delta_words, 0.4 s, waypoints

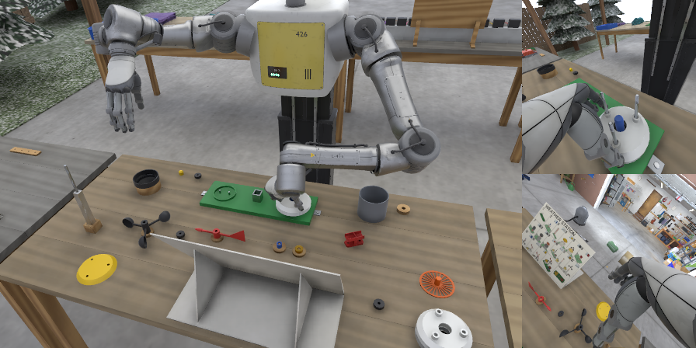R -359 433 882, 0 100 0, -7 0 -100, 104, tips 9 -10 133, 25 112 135, 6 113 135, -11 113 131. L 36 787 930, 31 91 27, 69 -2 -73, 62, tips 10 2 134, 16 -104 135, 7 -48 75, -11 -44 68. Base. Camera 847, -4 59 81, 100 7 0

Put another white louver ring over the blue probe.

R right 0t500500500i500500500m500500500r500500500 L left 18 up 73 near 29 ccw 4 close 2t500500500i500501500m500501505r500501504
